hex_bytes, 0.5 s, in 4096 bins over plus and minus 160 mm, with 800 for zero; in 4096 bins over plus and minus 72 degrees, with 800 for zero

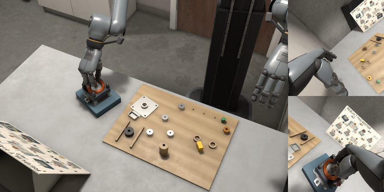R -220 928 848, 1 100 -3, -47 -2 -88, 8, tips 17 35 123, 25 61 124, 6 58 124, -14 43 56. L 333 721 625, 0 100 0, 56 0 83, 96, tips 17 13 122, 29 -106 123, 6 -107 125, -18 -107 121. Base. Camera 1038, -3 77 64, 100 3 0

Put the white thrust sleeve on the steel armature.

7FC80189F800800800FFF800800800800800800800800800800800800800800800800800800000800800800800800800800800800800800800800800800
